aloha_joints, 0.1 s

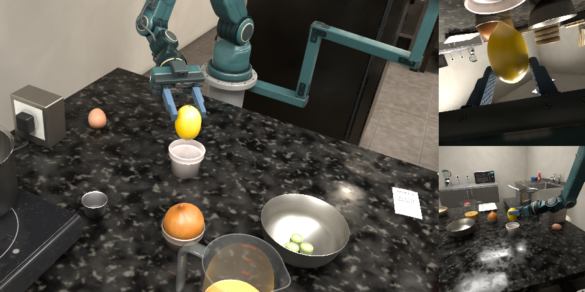R joints 16 31 127 -63 -20 121, 496 105 148, 68 68 -28, -70 71 0, 50. Camera 1305 481 672, -78 -29 -56, -41 90 12
[0.279, 0.545, 2.222, -1.095, -0.343, 2.109, 0.46]

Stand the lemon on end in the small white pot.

[0.278, 0.567, 2.226, -1.123, -0.362, 2.075, 0.37]
